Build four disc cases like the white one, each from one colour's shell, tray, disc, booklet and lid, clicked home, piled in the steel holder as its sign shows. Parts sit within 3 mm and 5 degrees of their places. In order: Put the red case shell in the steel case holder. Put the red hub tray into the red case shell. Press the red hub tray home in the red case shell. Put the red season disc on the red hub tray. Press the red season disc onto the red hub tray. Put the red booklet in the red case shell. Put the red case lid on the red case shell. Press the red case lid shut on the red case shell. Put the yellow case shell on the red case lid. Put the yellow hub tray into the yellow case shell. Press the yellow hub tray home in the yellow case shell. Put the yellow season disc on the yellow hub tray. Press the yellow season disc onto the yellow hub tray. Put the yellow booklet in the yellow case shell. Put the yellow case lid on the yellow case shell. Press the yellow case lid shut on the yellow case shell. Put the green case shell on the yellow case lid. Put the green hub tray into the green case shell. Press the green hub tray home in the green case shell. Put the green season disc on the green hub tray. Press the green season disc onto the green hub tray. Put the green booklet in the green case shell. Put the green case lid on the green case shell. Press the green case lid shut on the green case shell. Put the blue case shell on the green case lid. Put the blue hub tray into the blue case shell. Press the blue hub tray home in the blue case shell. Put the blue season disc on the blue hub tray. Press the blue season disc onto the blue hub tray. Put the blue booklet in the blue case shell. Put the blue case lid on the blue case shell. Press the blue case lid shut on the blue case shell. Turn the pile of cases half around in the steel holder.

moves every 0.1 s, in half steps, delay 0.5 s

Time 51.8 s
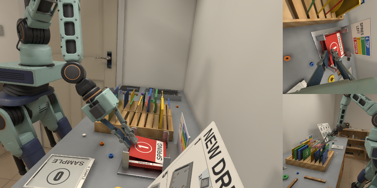C517 R493581375565576491575435490014e432446409

R551478493
R559486494
R532494497
hold
hold
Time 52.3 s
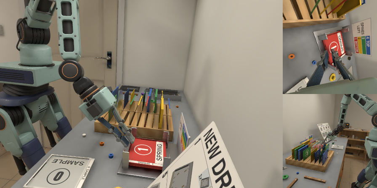C517 R491580376564577491576436490014e431445409

hold
hold
hold
R498502500
hold
